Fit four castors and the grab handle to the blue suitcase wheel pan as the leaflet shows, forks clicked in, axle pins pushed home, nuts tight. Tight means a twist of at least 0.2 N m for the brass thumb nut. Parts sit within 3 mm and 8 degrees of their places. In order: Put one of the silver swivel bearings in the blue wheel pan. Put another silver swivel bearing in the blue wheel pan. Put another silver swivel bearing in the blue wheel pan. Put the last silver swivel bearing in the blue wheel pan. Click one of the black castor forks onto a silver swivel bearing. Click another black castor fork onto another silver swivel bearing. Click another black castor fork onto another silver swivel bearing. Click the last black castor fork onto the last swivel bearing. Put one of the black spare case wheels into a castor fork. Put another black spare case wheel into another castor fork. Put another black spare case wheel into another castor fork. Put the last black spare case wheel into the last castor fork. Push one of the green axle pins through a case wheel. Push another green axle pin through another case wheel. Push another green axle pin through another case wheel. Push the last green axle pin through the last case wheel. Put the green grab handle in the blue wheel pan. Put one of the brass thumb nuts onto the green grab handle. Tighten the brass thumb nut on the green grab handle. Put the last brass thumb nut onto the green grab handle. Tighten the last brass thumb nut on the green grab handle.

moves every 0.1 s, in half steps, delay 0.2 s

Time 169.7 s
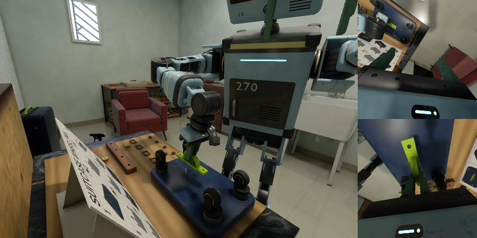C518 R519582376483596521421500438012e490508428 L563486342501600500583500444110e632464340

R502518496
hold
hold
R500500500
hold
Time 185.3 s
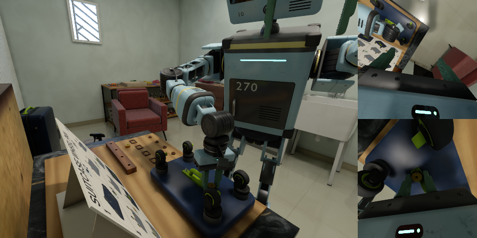C518 R531594361499600500411500454031e495517425 L563486342501600500583500444110e632464340

R500500500500388498500
R500500500500404498490e502488496
R498500500500482500500
R500498500500564500500
R500498500500604500500
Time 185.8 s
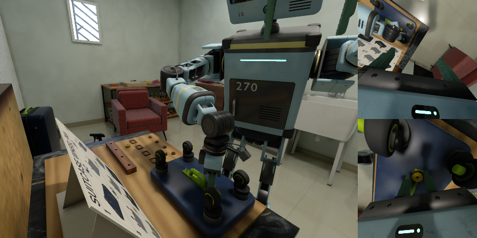C518 R531595361500600500478500403025e496514424 L563486342500600500583500444110e632464340

R500498500500612502495
R500498500500612500500
R500498500500612500500
R498498500500612500500
R498498498500596500510
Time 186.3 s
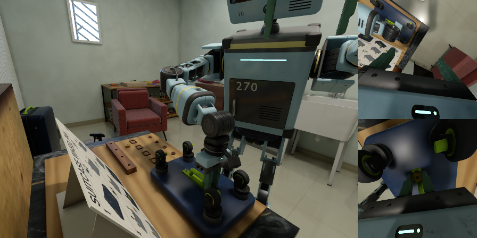C518 R531595361500600500409500458024e495517425 L563486342501600500583500444110e632464340

R500498500500518500507
R502500502502434500500
R500502500502396500500
R500502500500388500500
R500500500498388500500e500486496
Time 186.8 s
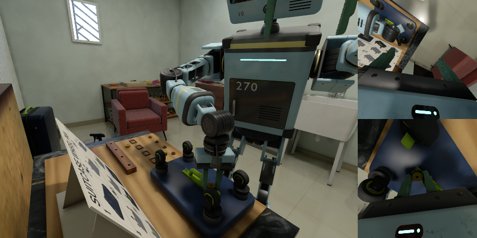C518 R531594361499600501404500473031e496517425 L563486342501600500583500444110e632464340

R500500500500390500500
R500500500500390500500
R502502502500396498500
R500500500500434498500
hold
